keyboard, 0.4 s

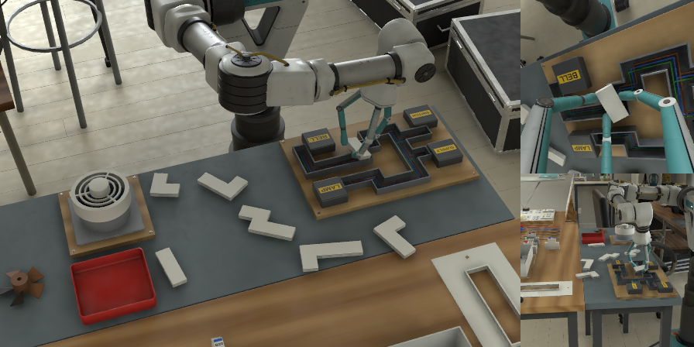R 176 1327 1439, -28 96 -3, 84 23 -49, 37, tips 0 -24 199, 24 14 200, -21 11 199. Camera 1372, -2 70 72, 100 3 0

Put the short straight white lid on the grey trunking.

> d9 r20 w15 e4 l6 x15
